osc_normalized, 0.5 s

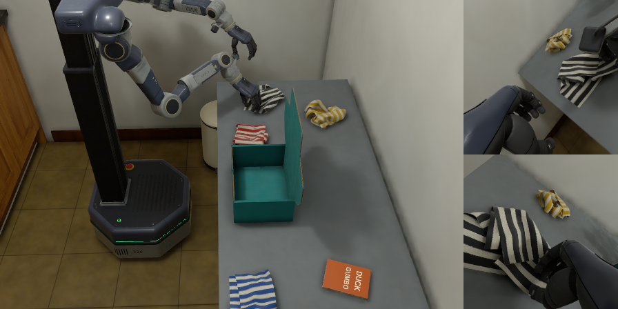R 553 -23 816, 4 -1 -100, 94 -33 4, 20, tips 16 29 124, 21 65 125, 4 65 125, -13 65 122, -27 67 109. L 531 213 908, 9 -3 -100, -94 34 -9, 43, tips 15 -18 124, 21 -75 125, 4 -76 126, -13 -76 122, -28 -78 109. Base. Camera 448 -1612 2044, 1 72 -69, 100 -2 0

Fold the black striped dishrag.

[-0.057, -0.118, -0.002, 0.002, 0.001, 0.287, 0.54, -0.007, -0.006, 0.002, 0.000, 0.000, 0.000, 0.000, 0.000, 0.000, 0.000, 0.000, 0.000, 0.000, 0.000, 0.000, 0.000, 0.000, 0.000, 0.000, 0.000, 0.000, 0.12, 0.000, 0.000, 0.000, 0.000, 0.000, 0.000, 0.000, 0.000, 0.000, 0.000, 0.000, 0.000, 0.000, 0.000, 0.000, 0.000, 0.000, 0.000]
